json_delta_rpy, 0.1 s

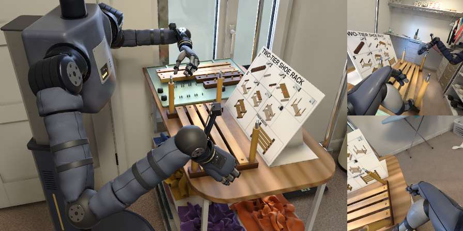R 481 -202 164, -19 73 -65, 89 -15 -43, 96, tips 15 -12 123, 21 106 124, 4 106 125, -13 107 122, -28 104 102. L 328 346 161, -34 -73 -59, -82 53 -19, 42, tips 15 -19 124, 24 -75 125, 6 -75 125, -10 -40 66, -21 -39 60. Base. Camera 459 -968 806, -10 83 -55, 99 12 -1

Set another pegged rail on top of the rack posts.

{"left": {"position": {"x": 10.0, "y": 10.2, "z": -1.4}, "rotation": {"roll": 2.8, "pitch": -2.0, "yaw": -1.7}, "grip": 0.44}}
